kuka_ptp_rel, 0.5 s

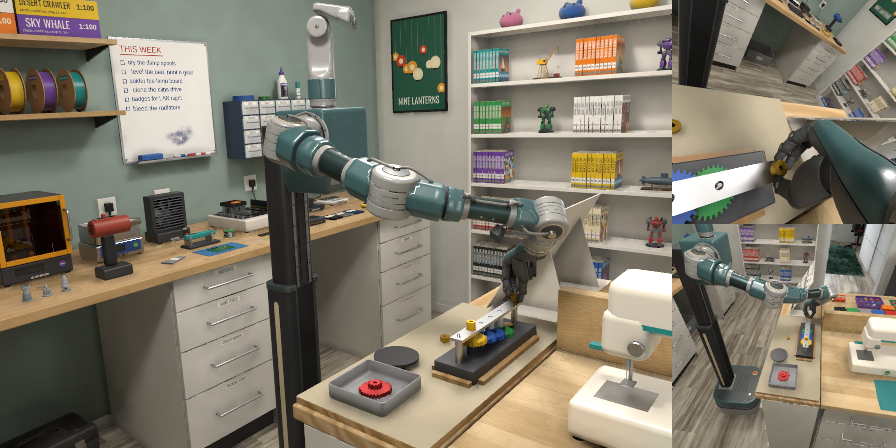R joints 72 11 -85 46 112 -87 -104, 567 18 113, -1 -1 -100, -70 71 0, 13, tips 13 34 123, 24 63 124, 6 61 123, -10 40 58, -21 40 53. Torso joints 838. Base. Camera 990 -1192 550, -59 78 -20, 80 60 -5

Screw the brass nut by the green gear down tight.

PTP_REL {A1 -0.22, A2 16.74, A3 -5.59, A4 30.38, A5 -14.38, A6 36.57, A7 60.74}
GRIP(0.5)
SET_thumb({thumb_x 0.3, thumb_y 3.5, thumb_z -1.1})
SET_index({index_x -0.9, index_y -4.0, index_z -0.8})
SET_middle({middle_x 0.0, middle_y -3.2, middle_z -0.8})
SET_ring({ring_x -0.4, ring_y 0.8, ring_z -1.0})
SET_little({little_x -0.3, little_y 0.9, little_z -1.3})
